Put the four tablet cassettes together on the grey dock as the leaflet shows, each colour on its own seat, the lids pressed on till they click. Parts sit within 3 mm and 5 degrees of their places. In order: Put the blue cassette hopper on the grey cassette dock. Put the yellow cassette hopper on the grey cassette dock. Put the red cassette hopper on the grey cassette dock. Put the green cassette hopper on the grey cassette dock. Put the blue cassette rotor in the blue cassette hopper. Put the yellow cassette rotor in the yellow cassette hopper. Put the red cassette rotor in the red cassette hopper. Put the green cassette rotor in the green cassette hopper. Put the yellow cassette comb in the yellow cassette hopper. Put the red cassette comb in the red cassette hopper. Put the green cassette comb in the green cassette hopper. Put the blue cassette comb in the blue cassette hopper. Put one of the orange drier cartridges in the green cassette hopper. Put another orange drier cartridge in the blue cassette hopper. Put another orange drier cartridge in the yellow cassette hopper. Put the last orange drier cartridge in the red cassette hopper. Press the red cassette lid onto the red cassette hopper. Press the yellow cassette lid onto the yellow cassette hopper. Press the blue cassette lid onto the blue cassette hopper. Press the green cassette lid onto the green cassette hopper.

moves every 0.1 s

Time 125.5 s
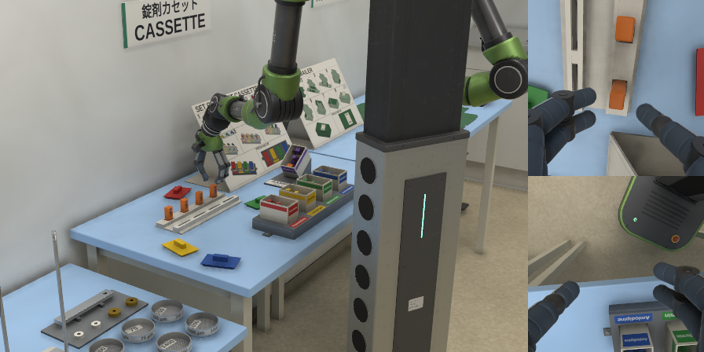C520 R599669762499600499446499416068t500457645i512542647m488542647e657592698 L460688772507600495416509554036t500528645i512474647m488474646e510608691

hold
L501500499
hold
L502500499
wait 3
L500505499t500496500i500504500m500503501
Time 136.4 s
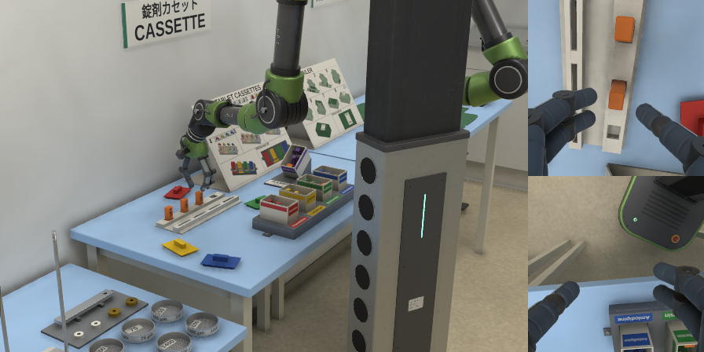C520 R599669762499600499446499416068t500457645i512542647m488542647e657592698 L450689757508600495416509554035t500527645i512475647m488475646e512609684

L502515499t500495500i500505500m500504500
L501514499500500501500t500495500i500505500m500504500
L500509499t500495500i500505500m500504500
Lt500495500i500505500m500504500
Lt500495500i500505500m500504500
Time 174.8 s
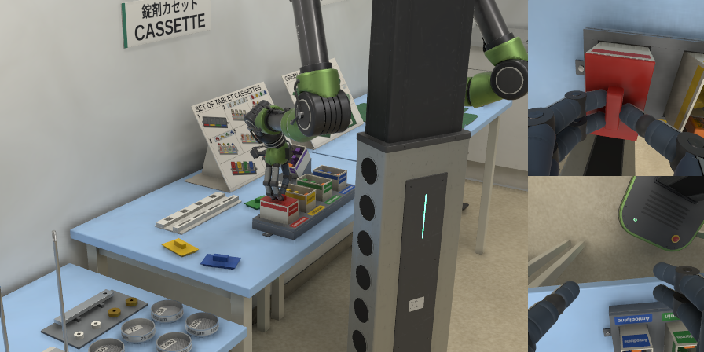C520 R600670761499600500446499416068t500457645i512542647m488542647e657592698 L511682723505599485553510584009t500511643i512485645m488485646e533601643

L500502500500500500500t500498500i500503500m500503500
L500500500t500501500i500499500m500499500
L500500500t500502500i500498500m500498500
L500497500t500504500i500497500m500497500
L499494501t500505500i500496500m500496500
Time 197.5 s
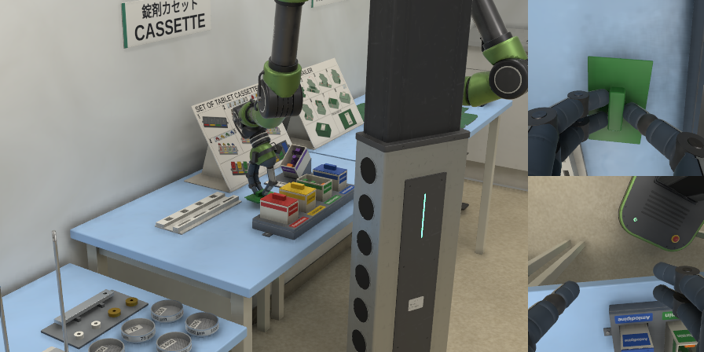C520 R599669762499600499446499416068t500457645i512542647m488542647e657592698 L498694765496600506573507432010t500514645i512486646m488487646e511607697

L518454497508479500500i500507497m500508497
L523455497506472498500t500491497
L528462498503465497500
L531470499500462495500
L533478500499460495500
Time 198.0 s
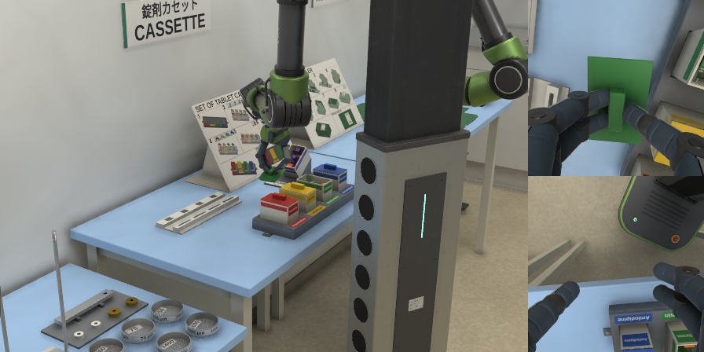C520 R599669762499600499446499416068t500457645i512542647m488542647e657592698 L508677765493599510594510468009t500514645i512487646m488488646e516609682

L533483500498459495500
L534488499498458495500
L534492498497457495500
L534496499497457496500
L534499499497457497500
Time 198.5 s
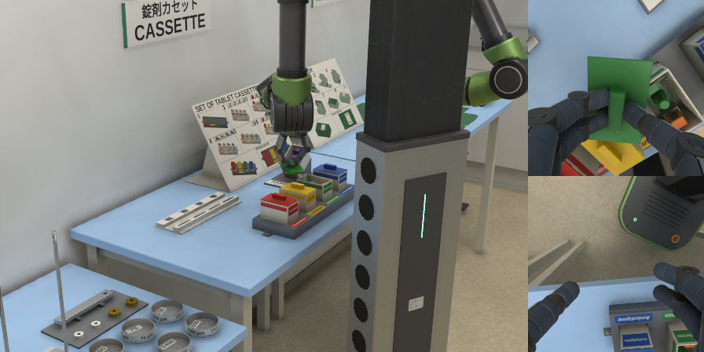C520 R599669762499600499446499416068t500457645i512542647m488542647e657592698 L522672765495600503596504528009t500514645i512487646m488488646e517609673

L534503499498458498500
L533505499498459498500
L530509499498462498500
L526511499498467499500
L519512499499477499500
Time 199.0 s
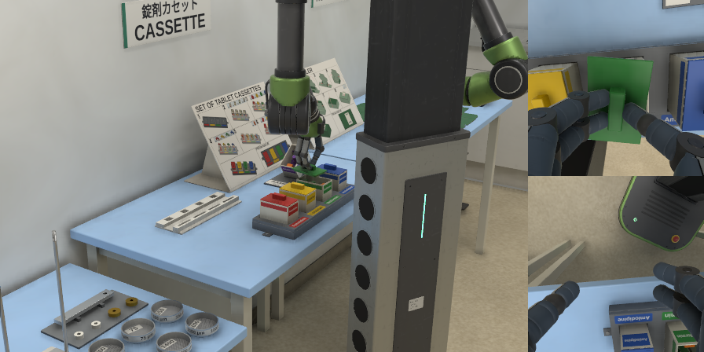C520 R599669762499600499446499416068t500457645i512542647m488542647e657592698 L535675765497600496565505576009t500514645i512487646m488488646e516609668

L512511500500485500500
hold
L502504499
hold
L500500499
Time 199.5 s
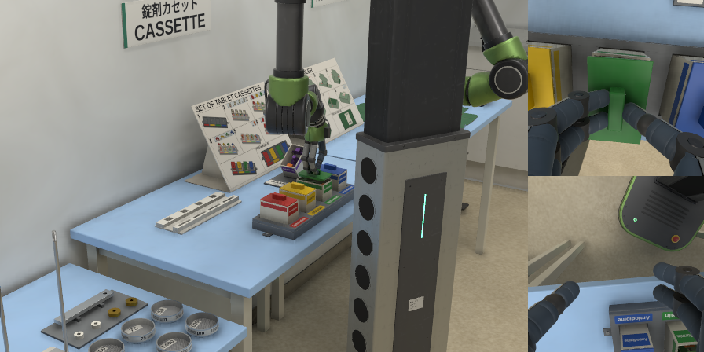C520 R599669762499600499446499416068t500457645i512542647m488542647e657592698 L538678765497600496554505584009t500514645i512487646m488488646e515609668

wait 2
L499501500500501500500
L499504500500502500500
L499508500
L500511500
L500513499
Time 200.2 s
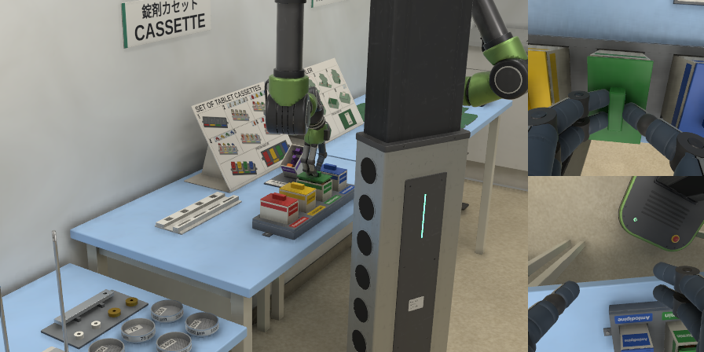C520 R599669762499600499446499416068t500457645i512542647m488542647e657592698 L538680765497600496556505583009t500514645i512487646m488488646e515609669

L500513499
L500514499
L499517498
L499517498499501501500
hold
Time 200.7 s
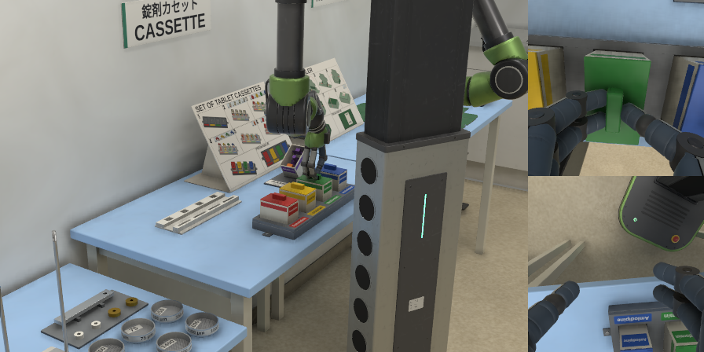C520 R599669761499600500446499416068t500457645i512542647m488542647e657592698 L538682765497600497556504583009t500512643i512485646m488486646e515608670

hold
hold
L499508498499500500500t500495499i500507499m500507499
L499501499500500500500t500498500i500503500m500503500
L500500500t500501500i500499500m500499500
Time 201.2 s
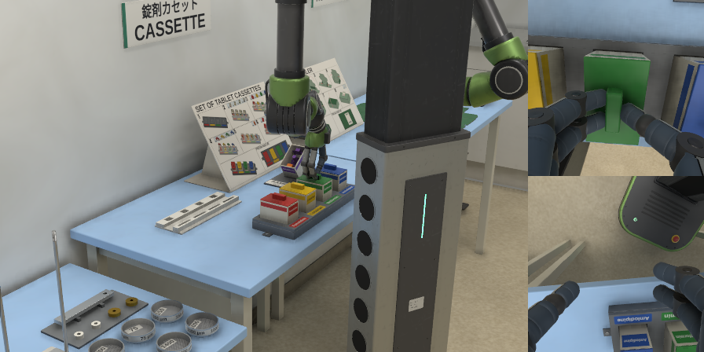C520 R599669762499600500446499416068t500457645i512542647m488542647e657592698 L538682765497600497556505583010t500512643i512485646m488485646e515609670

L500500500t500502500i500498500m500498500
L500497500t500504500i500497500m500497500
L500493499t500505500i500496500m500496500
L501484498t500515501i500487500m500487500
L503475496t500523501i500480500m500480500
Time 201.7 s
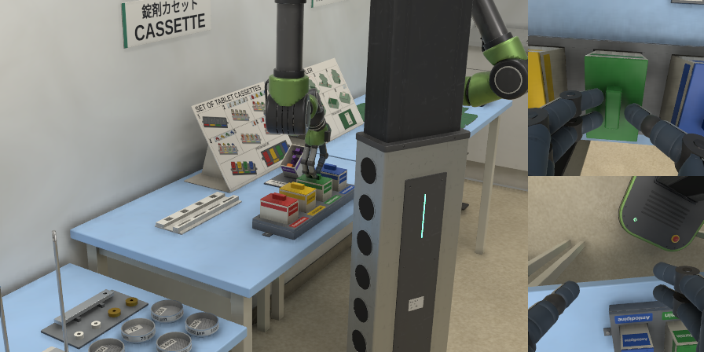C520 R599669762499600499446499416068t500457645i512542647m488542647e657592698 L538680765497600497556505583023t500519644i512478646m488479646e515609669

L508464494t500525502i500479501m500478501
L513457491
L517457489i500492500m500492500
L518463488
L515473489
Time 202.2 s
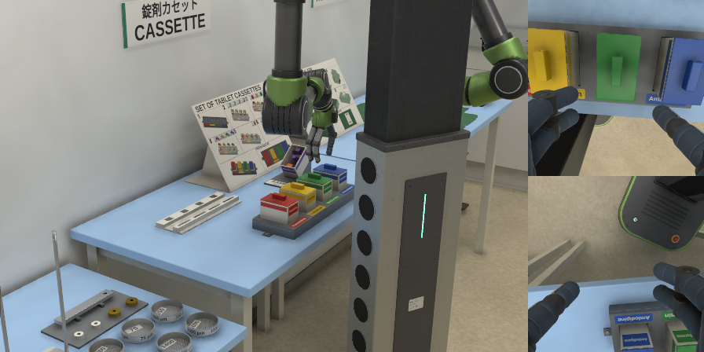C520 R599669762499600499446499416068t500457645i512542647m488542647e657592698 L543665762497600497556504583068t500543646i512458647m488458647e514608666

L511483492t500501500
L506492495
L503497498
L501499499
hold
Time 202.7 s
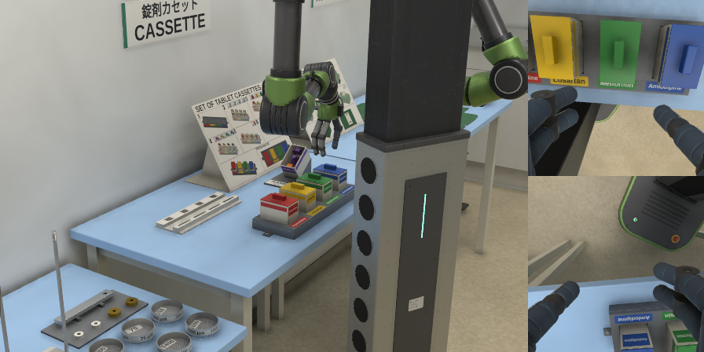C520 R599669762499600499446499416068t500457645i512542647m488542647e657592698 L547660760497600497556505583070t500544646i512457647m488457647e513608665

hold
hold
hold
hold
hold
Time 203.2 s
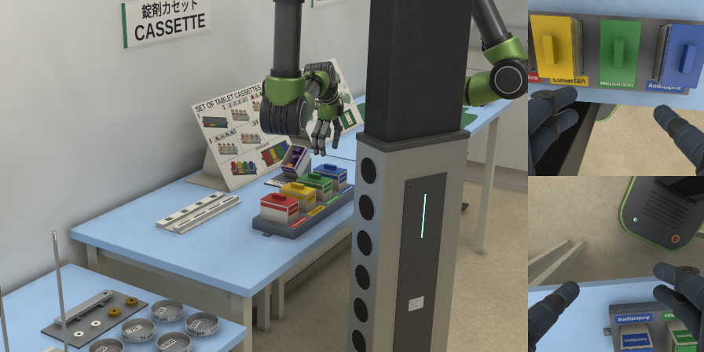C520 R599669762499600499446499416068t500457645i512542647m488542647e657592698 L547660760497600497556505583070t500544646i512457647m488457647e513608665

hold
hold
hold
hold
hold
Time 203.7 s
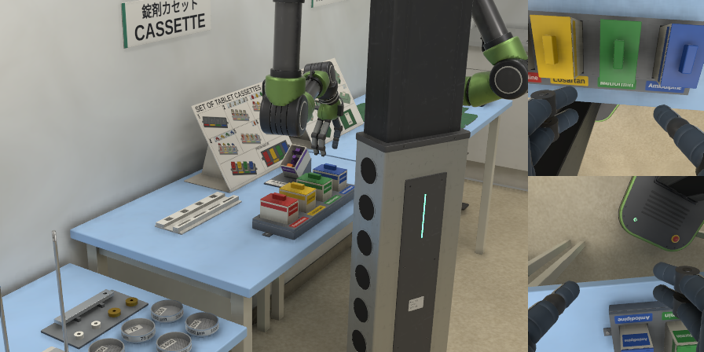C520 R599669762499600499446499416068t500457645i512542647m488542647e657592698 L547660760497600497556505583070t500544646i512457647m488457647e513608665

done
